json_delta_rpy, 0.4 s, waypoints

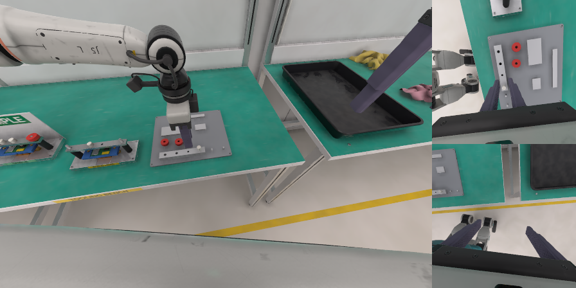R 360 -300 286, 0 0 -100, 0 -100 0, 128. L 422 112 77, 0 1 -100, 98 22 0, 26. Base. Camera 143 4 444, 59 4 -81, 6 -100 0

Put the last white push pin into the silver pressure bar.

{"right": {"position": {"x": 0.1, "y": 0.2, "z": -0.4}, "rotation": {"roll": 0.1, "pitch": 0.0, "yaw": 0.0}}, "left": {"position": {"x": 3.1, "y": -30.1, "z": -21.6}, "rotation": {"roll": -0.3, "pitch": -0.1, "yaw": -0.1}}, "base": {"forward": 0.0, "left": -0.1, "turn_left": 0.0}}
